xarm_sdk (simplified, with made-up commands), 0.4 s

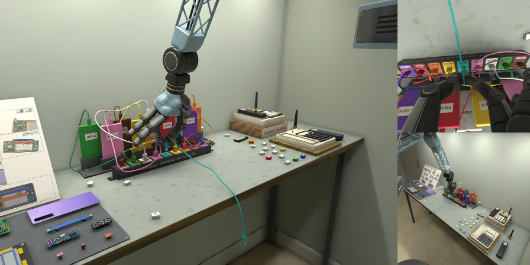R 576 614 920, 23 18 -96, -46 88 6, 1, tips 0 -11 176, 30 124 157, 0 13 179, -30 124 158. Base. Camera -398 589 1231, 95 -9 -29, -9 -100 0
arm.set_servo_cartesian([576.2, 613.7, 920.3, 176.6, 16.8, -153.4])
arm.set_gripper_position(5)
arm.move_thumb(0.0, -10.7, 175.5)
arm.move_index(30.3, 124.5, 156.6)
arm.move_middle(0.0, 13.5, 178.5)
arm.move_ring(-30.3, 123.6, 158.0)
base.move(0.0, 0.0, 0.0)

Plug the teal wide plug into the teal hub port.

arm.set_servo_cartesian([580.3, 613.5, 908.7, 176.0, 18.2, -151.4])
arm.set_gripper_position(0)
arm.move_thumb(0.0, -5.0, 173.3)
arm.move_index(30.3, 124.5, 156.5)
arm.move_middle(0.0, 5.5, 175.7)
arm.move_ring(-30.3, 125.6, 156.0)
